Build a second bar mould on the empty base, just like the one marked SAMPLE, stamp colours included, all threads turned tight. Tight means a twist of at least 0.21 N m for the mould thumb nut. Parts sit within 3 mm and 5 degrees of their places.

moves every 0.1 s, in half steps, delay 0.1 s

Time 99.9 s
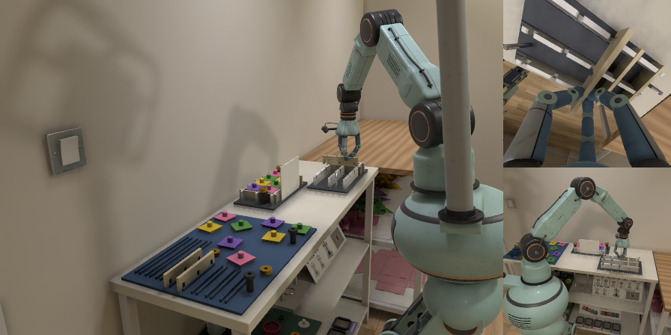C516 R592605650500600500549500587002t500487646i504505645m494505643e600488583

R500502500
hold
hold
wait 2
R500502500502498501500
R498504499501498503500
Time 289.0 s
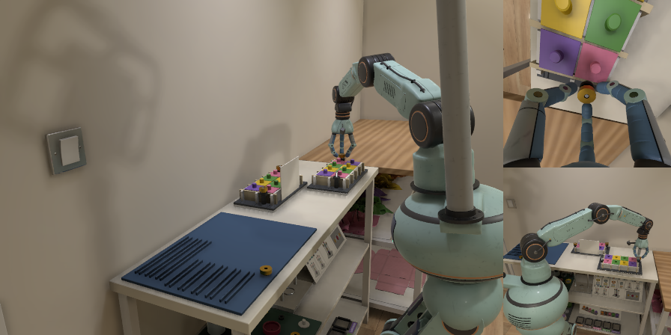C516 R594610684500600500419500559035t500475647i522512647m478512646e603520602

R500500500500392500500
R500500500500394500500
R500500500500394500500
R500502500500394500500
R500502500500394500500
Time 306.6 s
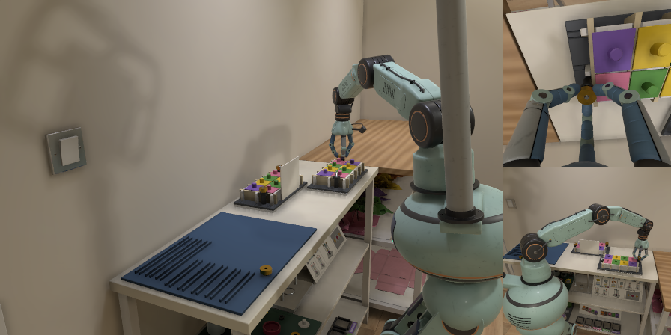C516 R594611684500600500406500466023t500480647i516509646m483510647e603521602

R501498498500608500500
R501500498500606500500
R501500498500606500500
R501498498500608500500
R501498498500608500500
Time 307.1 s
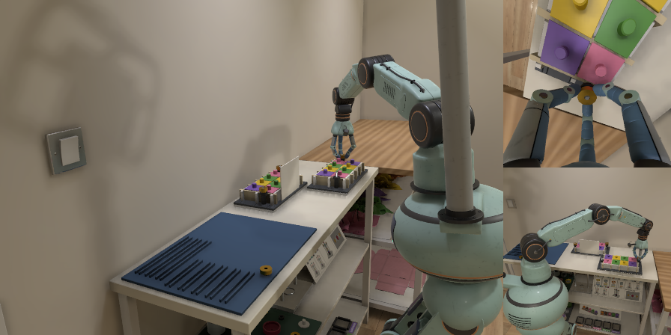C516 R594611684500600500422500563023t500480647i516509646m483511647e603521602

R501500498500606500500
R501500498500608500500m518487489
R501498498500606500500
R501500498500608500500
R501500498500606500500
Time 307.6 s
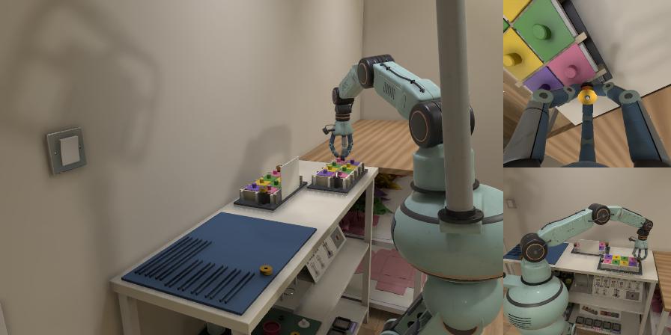C516 R594611684500600500513500599023t500481647i517509647m483511647e603521602

R501498498500606500500
R501500498500606500500i481490489m517486489
R501500498500606500500
R501498498500608500500
R501498498500608500500
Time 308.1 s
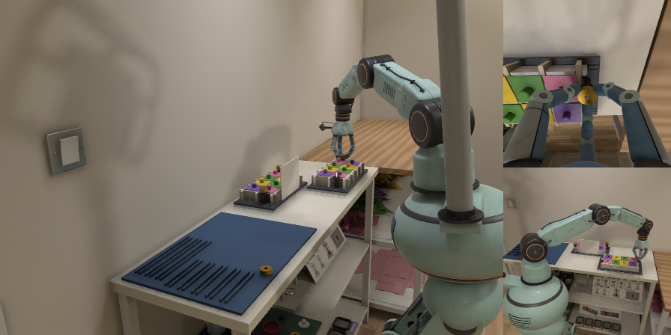C516 R594611684500600500591500541023t500480647i517510647m483510646e603521602

R501498498500608500500
R501498498498606499500
R501500498498608499500m517489490
R501500498501606498500
R499498497501604498500
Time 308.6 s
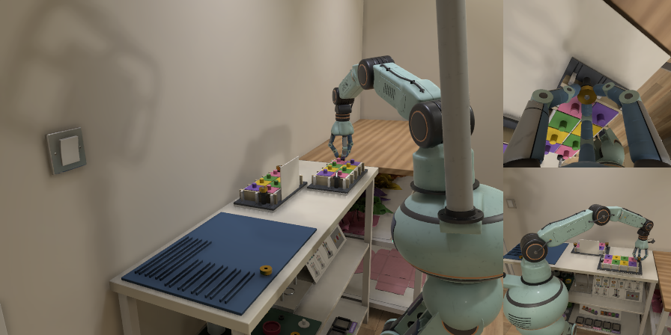C516 R594612684500600500582500443023t500480647i516510646m483509646e603522602

R499498497500584500500
R501498498500560500500t500512495i485492492m513492493
R501498498500534500500t500504499i495497498m505497498
Rt500499500i501501500m499500500
Rt500497500i503502500m497501500
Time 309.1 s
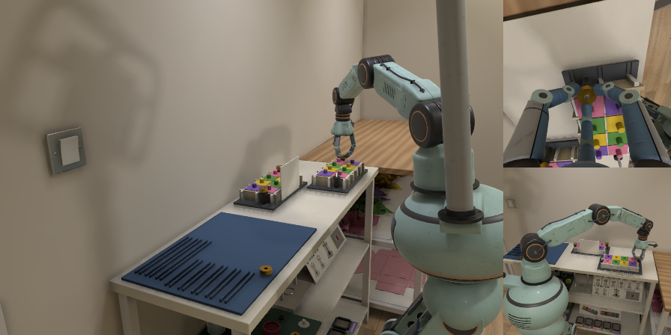C516 R594611684500600500537500407024t500479648i517509647m482510647e603521602

Rt500496500i504503500m496502500
Rt500496499i505503500m495503500
Rm497503500
Rt500499499i502501500
R500500500500496500500
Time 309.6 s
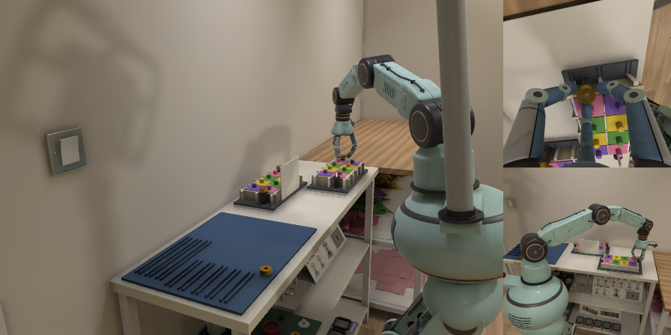C516 R594611684500600500537500407036t500474647i522513647m477512647e603521602

R500500500500476500500
R500498500500452500500
R500498500500426500500
R500498500500404500500
R500498500500394500500
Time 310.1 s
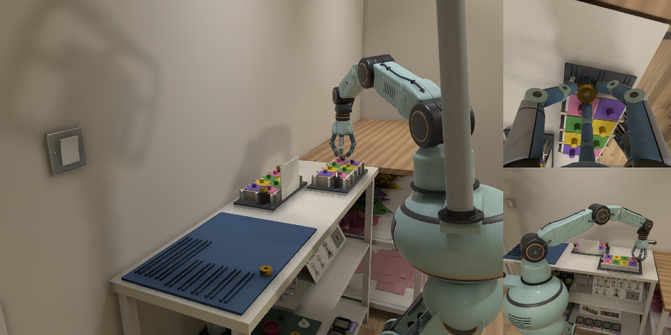C516 R594611684500600500574500432036t500474647i522513647m478513647e603521602

R500498500500392500500
R500500500500392500500
R500500500498394499500
R500500500498392499500
R500500500499392502500
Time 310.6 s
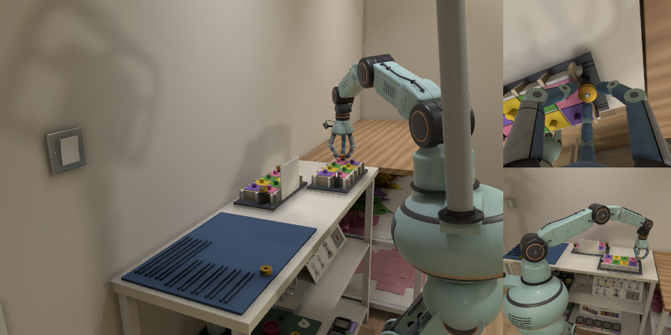C516 R594611684501600500596499528036t500474647i522513647m478513647e603521602

R500500500499392502500
R500500500500392500500
R500500500500392500500
R500500500500392500500
R500500500498392499500
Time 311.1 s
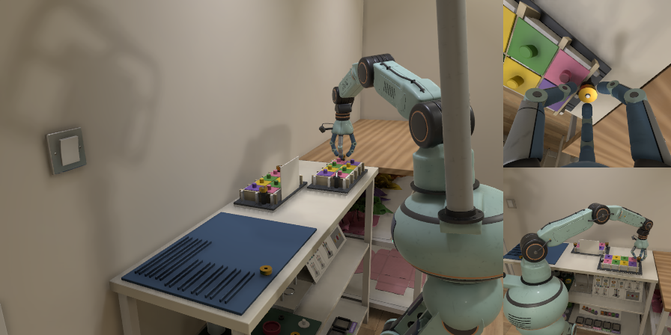C516 R594611684500600501526499597036t500474647i522513647m478513647e603520602

R500500500498392499500
R500500500499394502500
R500500500499392502500
R500500500500394500500
R500500500500392500500
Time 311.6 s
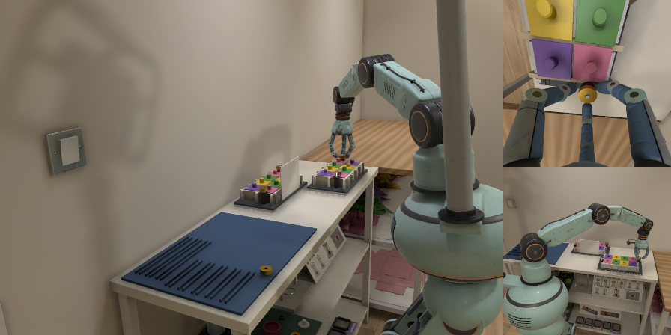C516 R594611684500600500431500572036t500474647i522513647m478513647e603521602

R500500500500392500500
R500500500500392500500
R500502500500392500500
R500502500500392500500
R500502500500392500500
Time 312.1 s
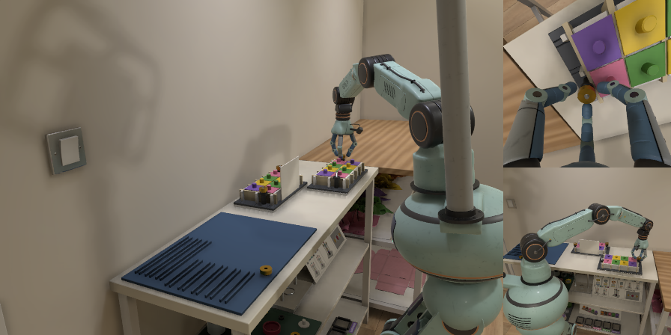C516 R594611684499600500403500478036t500474647i522513647m478513647e604521602

R500502500500396500500t500505500i495497500m504497500
R500502500500416500500
R500502500500438500500t500505500m505497500
R500500500500466500500t500505500i495497500m505498500
Rt500500499i495497500m502499500
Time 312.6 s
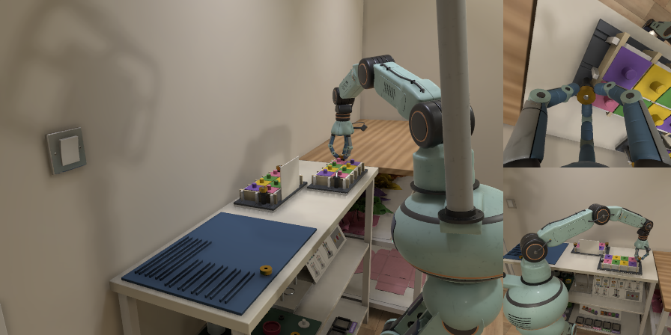C516 R594611684500600500446500416027t500478647i518510647m481510647e603521602

Ri495497500m501500500
Rt500505498i495497497m506497497
Rt500511496i489494493m513493493
Rt500513496i487493493m515492493
R500500500500504500500t500511496i487493493
R498500499500522500500
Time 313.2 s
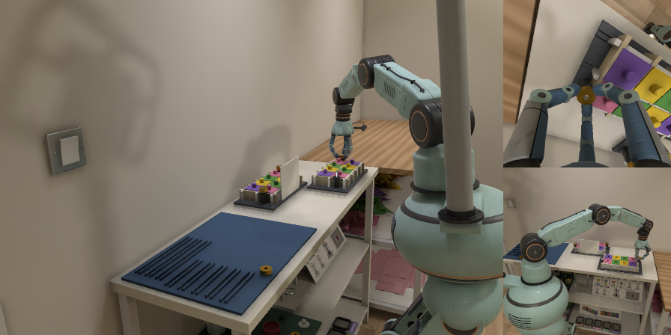C516 R594611684500600500447500415023t500480646i516509647m482510647e604521602

R498500499500546500500m514491493
R500500500500576500500t500511496i486494493
R500500500500596500500t500511495i485494492
R500500500500606500500t500512495i484494492m515489492
R500500500500608500500t500513494i482492490m516488490
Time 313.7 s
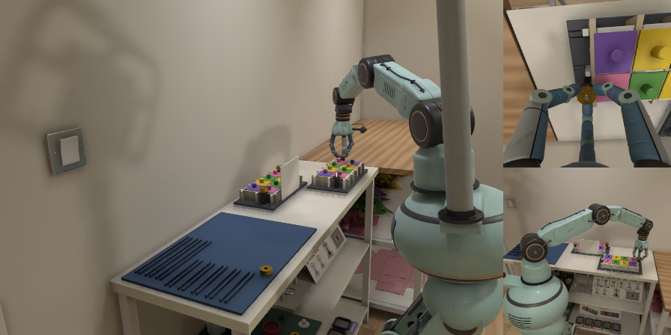C516 R594611684500600500407500463023t500480646i516508647m483510647e603521602

R500500500500608500500t500514494i481492490m517487490
R500500500500606500500
R500500500500606500500
R502500501500608500500
R503500499500608500500
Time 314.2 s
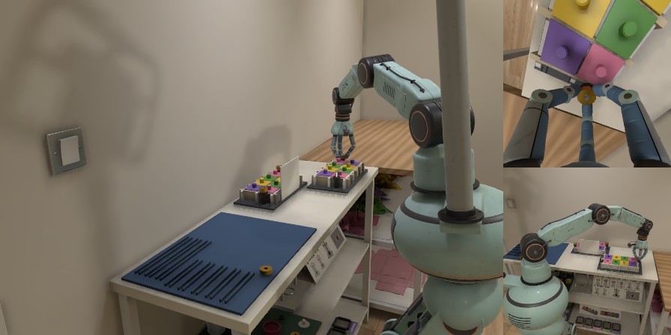C516 R594611684500600501420499561023t500481646i516509647m483510647e603521602

R503500499500608500500
R503500499500608500500
R503500499500604500500
R503500499500584500500
R503500499500564500500
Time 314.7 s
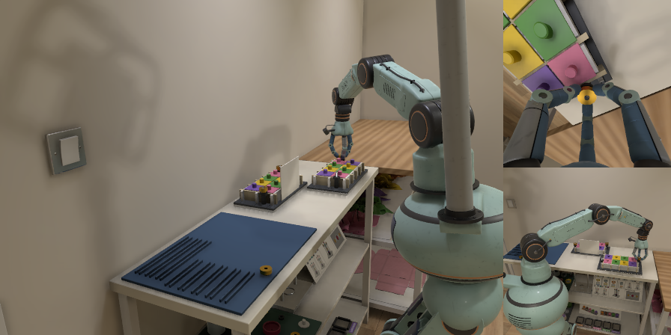C516 R594612684500600501507499600023t500481646i516509647m483511647e603521602

R504500497500554500500
R504500497500554500500
R504500497498554499500i480493489m517485489
R504500497498554499500
R501500498500554500500
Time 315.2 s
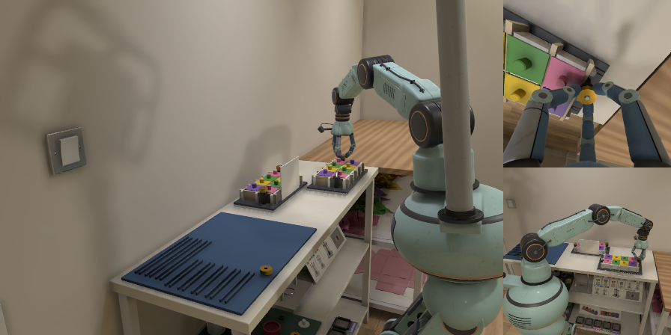C516 R594612684500600500557500582023t500481646i518508647m484511647e603522602

R502500497500554500500i478494489m515484490
R502500497500554500500
R501500498500554500500i477496489m513483490
R501500498500556500500
R502500497500554500500i475499489m512481490
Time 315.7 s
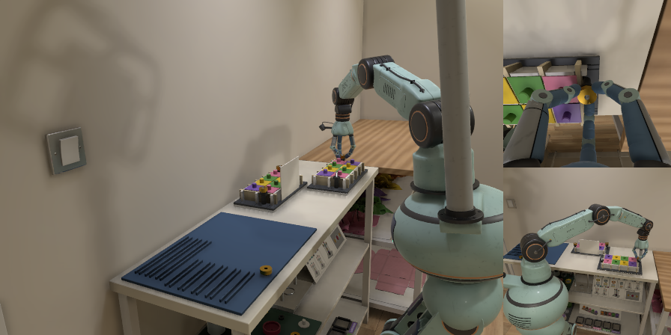C516 R594612684500600500590500544023t500481646i519506647m486513646e603522602

R502500497500540500500
R501500498500526500500i474501489m511478490
R500500500500500500500
Rt501514494m508478490
R498500499t501514494i480493489m508478490
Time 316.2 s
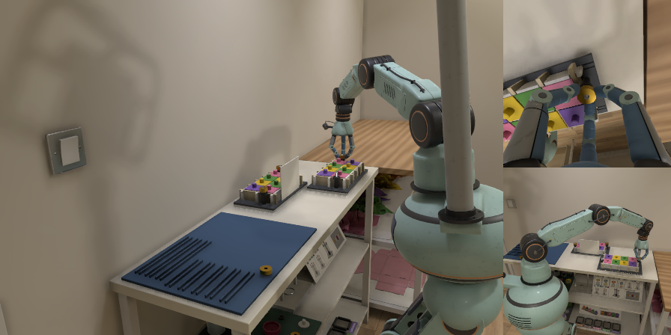C516 R594612684500600500597500524022t500480647i514512646m487513646e603522602

hold
Ri482491489
Rt501513494i483491490m510480490
R498498499t500507497i491496496m506493496
Rt500499500i500501500m500501500
R498496499t500498500i502502500m498501500
R498494499t500496500i503503500m496501500
Rt500494500i505502500m493500500
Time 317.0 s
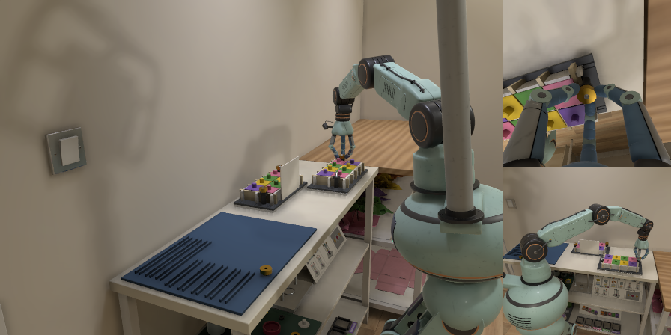C516 R594611684500600500597500524026t500478647i516513647m486515646e603521602

Rt500496500i506501500m492500500
Rt500499500i505499500m494499500
Rm497499500
hold
R500496500
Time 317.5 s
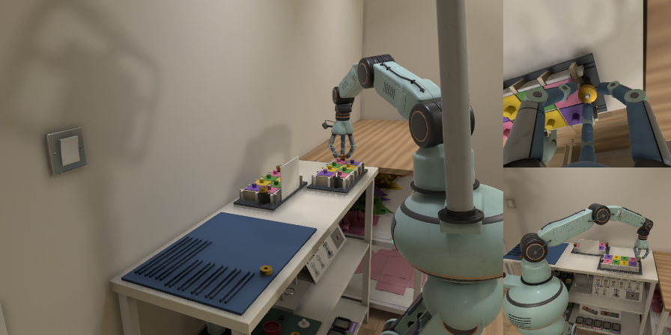C516 R594611684500600500597500524037t500474647i522514647m477514646e603521602

R500488500t500499500i501500500
R499476497t500496500i504502500m497502500
R498468495
R494466483500496500500
R485470464500494500500
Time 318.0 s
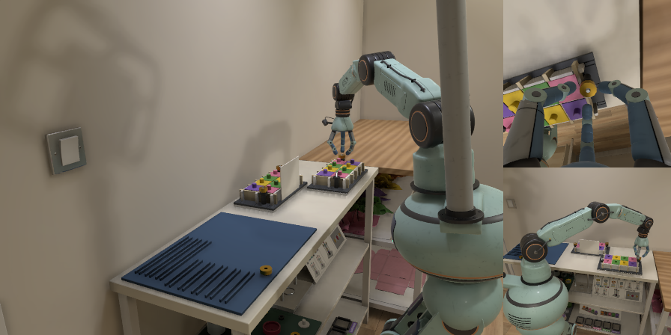C516 R594606683500600501597500524041t500471647i525515647m475514646e603518601

R474474444500490500500
R467482424500488500500
R463488411498486499500
R459494404498484499500
R458498403498484499500
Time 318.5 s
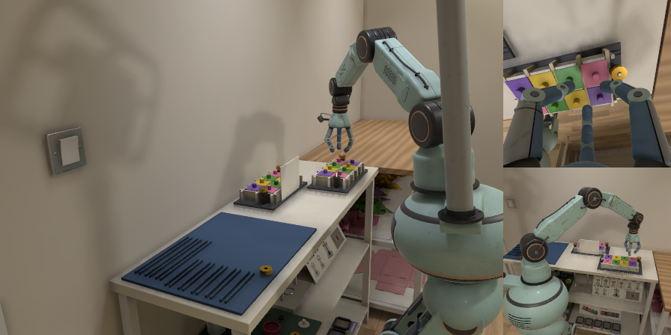C516 R587600667500600501594500533044t500470647i526515647m474515646e598498590

R456502402497482501500
R458504403497482501500
R459506404498484499500
R459506401500484500500
R459506401499484502500
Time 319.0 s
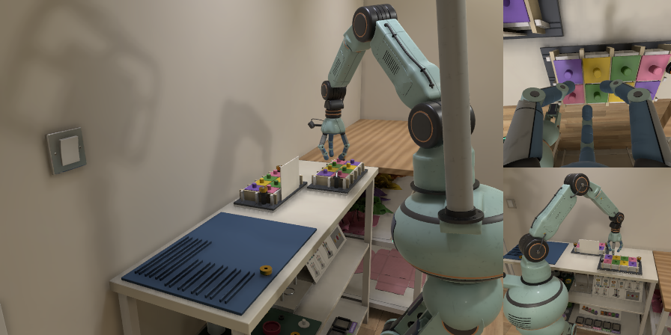C516 R575601640500600501588499548044t500470647i526515647m474515646e592483575

R458506403497484501500
R458506403498484499500
R458506403498484499500
R459506401497484501500
R459506404497484501500
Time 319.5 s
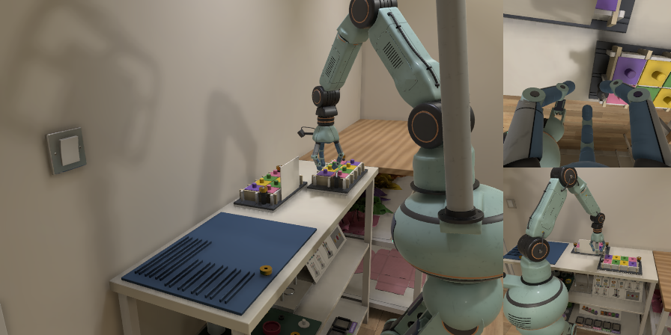C516 R563603613500600501579499561044t500470647i526515647m474515646e587474561

R459506404499484502500
R456508402499484502500
R456508402498484499500
R459506404498484499500
R459506404499484502500
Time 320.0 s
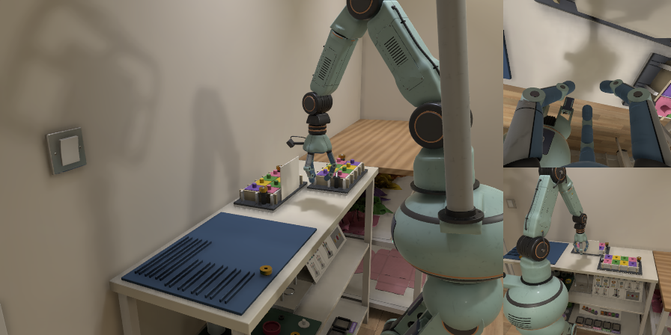C516 R551605586500600501569499573044t500470647i526515647m474515646e582470549

R458506403499484502500
R456506402497484501500
R458508403497484501500
R458508403497484501500
R458508403497484501500
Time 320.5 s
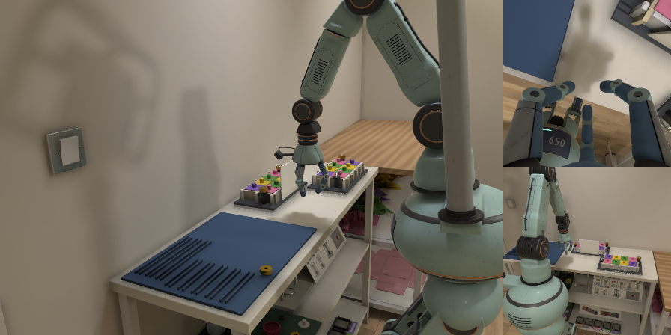C516 R540607559500600501556499583044t500470647i526515647m474515646e576469537

R458508403499484502500
R458506403500482500500
R458506403498484499500
R458508403497484501500
R458508403497484501500
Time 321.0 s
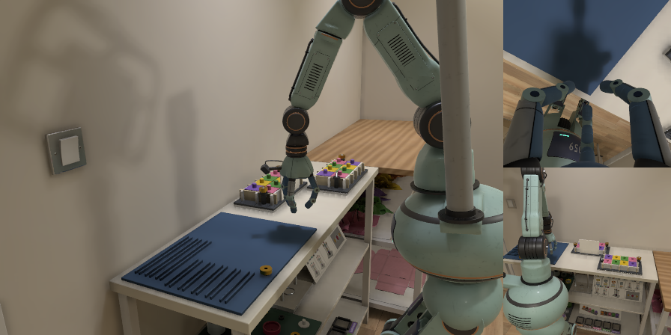C516 R528609532501600501543499590044t500470647i526515647m474515646e569470526

R457508405497484501500
R455508404497484501500
R456508402499484502500
R458508403500484500500
R457510405498484499500
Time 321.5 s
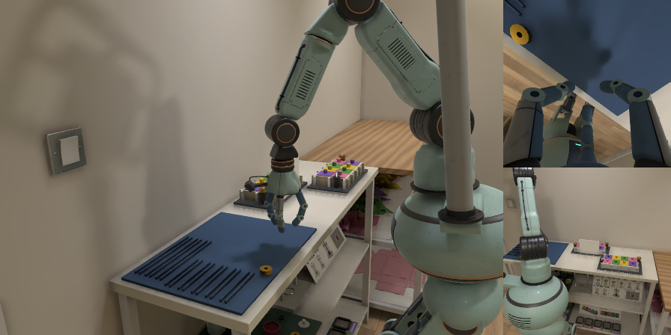C516 R516611505500600501528499596044t500470647i526515647m474515646e561475513

R457512405497484501500
R462514412497486501500
R468516425499488502500
R476520445499490502500
R484526463497494501500
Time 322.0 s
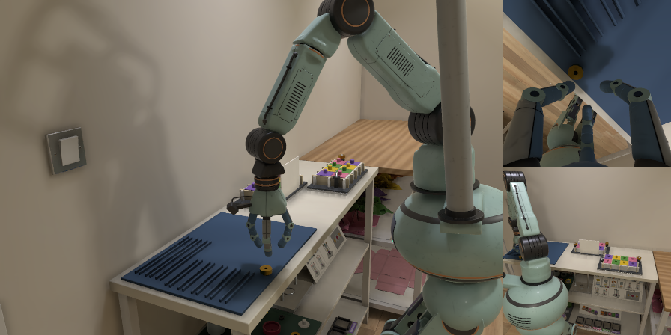C516 R506614480500600501514499599044t500470647i526515647m474515646e554483500

R492524482
R497518494
R500510500
R499506502
R499502502500498500500
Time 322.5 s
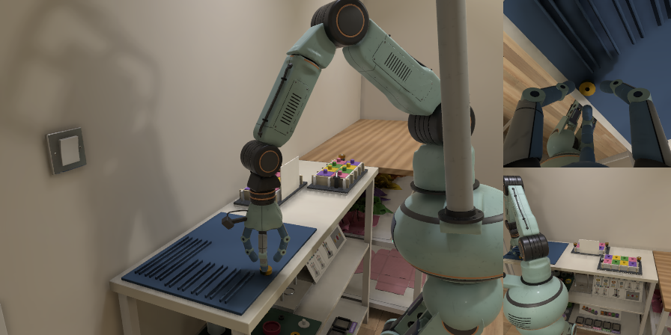C516 R503619475500600500511500599044t500470647i526515647m474515646e550487497

R500500500
hold
hold
hold
R502506501
R502512501
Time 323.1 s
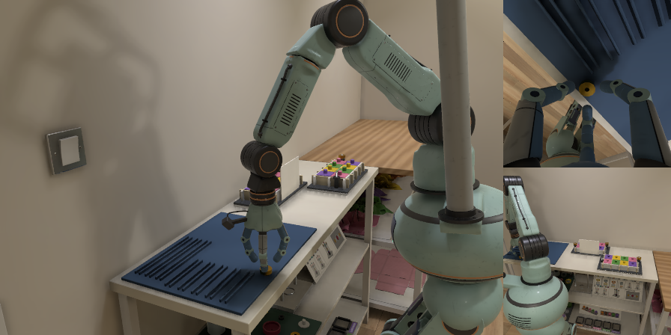C516 R503620475500600500511500599044t500470647i526515647m474515646e550487497

R502518501
R500520500t500506500i495497500m504497500
R501518498
R501514498
Rt500506500i495497500m504498500
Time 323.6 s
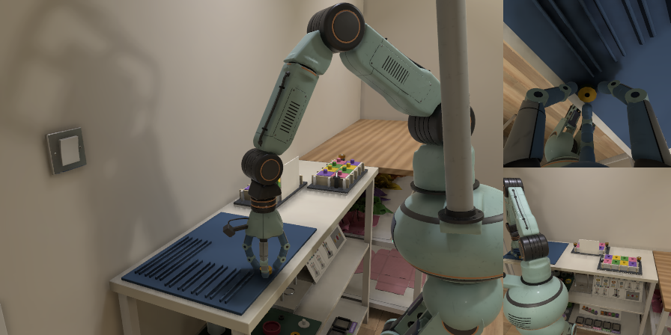C516 R504625475500600500511500599036t500475647i523513647m477513646e548490496

Rt500505500i495497500m504498500
Rt500505500m504498500
Ri495497500m504498500
Rt500500499i499499499m504498500
Rt500503499i496497498m503498499
Rt500509497i490494495m508495496
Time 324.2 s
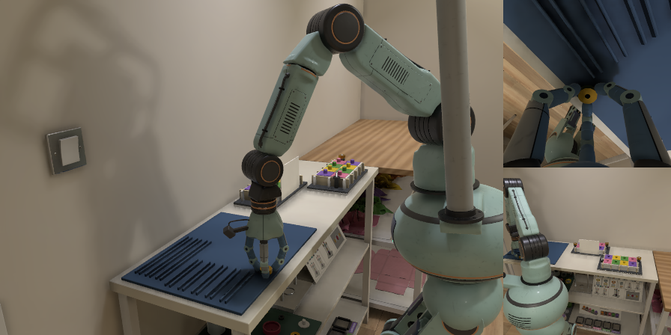C516 R504625475500600500511500599026t500480647i518511648m481511647e547491496

Rt500514494i484491492m513492492
Rt500511495i487493494m511494494
Ri488492494
Rt500509496
R500494500
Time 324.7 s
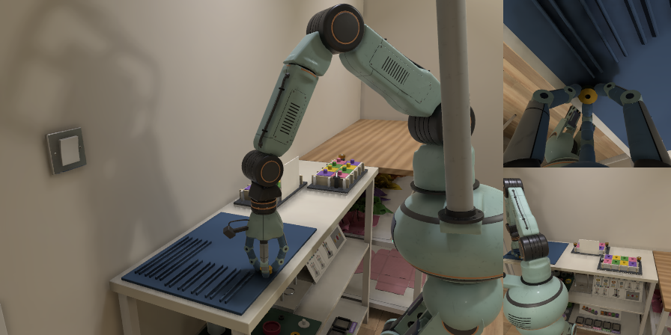C516 R504625475500600500511500599024t500482646i517511647m483510646e547491496

R500486500
R499474502
R502466505500498500500
R509460517500490500500
R517458535500478500500t500510496i487491494m511493495
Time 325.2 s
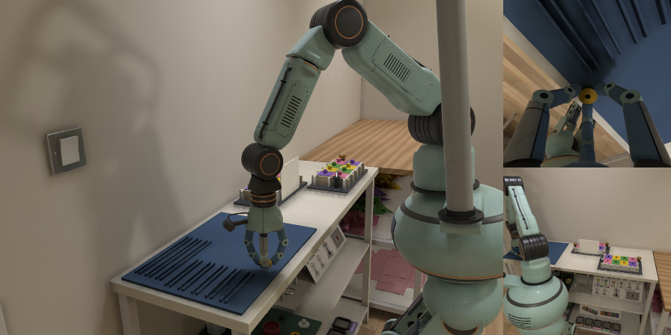C516 R504620476500600500510500600024t500482646i518511647m483510646e550487497

R527462558500464500500t500511495i485490492m513492493
R537468578500452500500t500513494i484489491m514491492
R543474591501444498500i483489491m515491492
R547480597501440498500
R548486598501440498500
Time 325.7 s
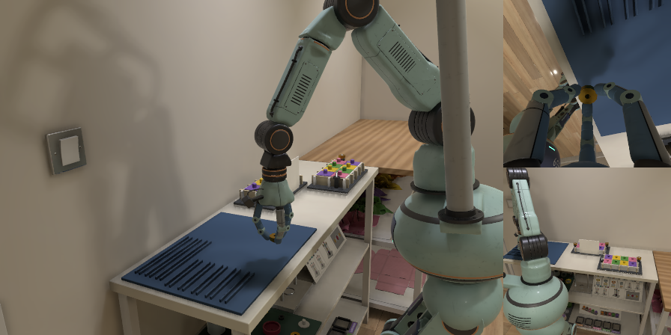C516 R512610493500600500473500596023t500482647i518510647m483510646e559477508

R548490598500438500500
R548490598500438500500
R548490598503438499500
R548490600503438499500
R548492600501438498500
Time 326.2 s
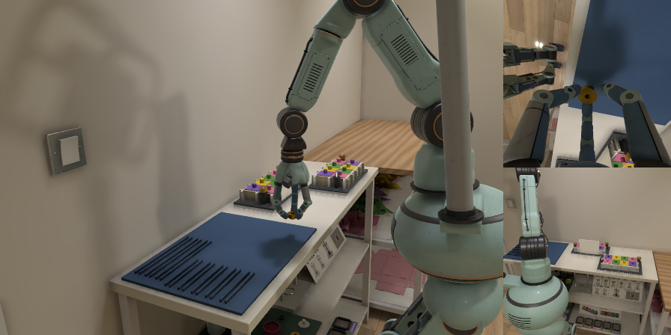C516 R526607520499600499424500565023t500482647i517510647m483510646e569470521

R548492600501438498500
R549490601503438499500
R549490601503438499500
R548490600503438499500
R547492601501438498500
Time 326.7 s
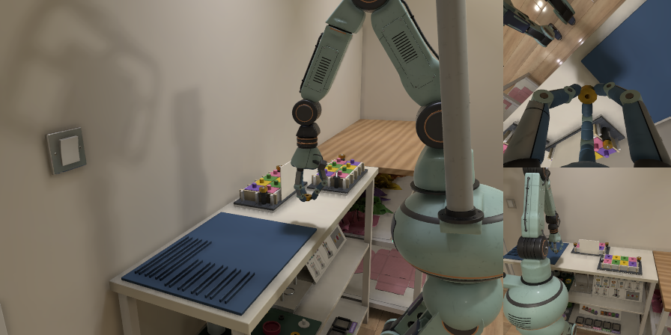C516 R539605547499600499401500512023t500482647i517510647m483510646e578466532

R548492600501438498500
R548490600503438499500
R547490601503438499500
R548492600501438498500
R548492602501438498500
